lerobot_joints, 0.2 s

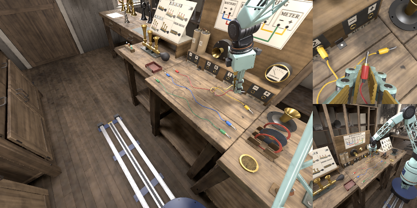R joints -10 30 109 -30 45 107, 749 11 108, 8 -34 -94, -97 -26 2, 15. Torso joints 26. Camera 53 239 603, 61 25 -75, 37 -93 0
{"j1.pos": -10.4, "j2.pos": 29.5, "j3.pos": 108.9, "j4.pos": -29.9, "j5.pos": 44.8, "j6.pos": 107.3, "grip.pos": 9, "t1.pos": 25.7}

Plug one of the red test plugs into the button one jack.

{"j1.pos": -11.1, "j2.pos": 29.4, "j3.pos": 109.2, "j4.pos": -31.4, "j5.pos": 40.7, "j6.pos": 100.2, "grip.pos": 0, "t1.pos": 25.7}
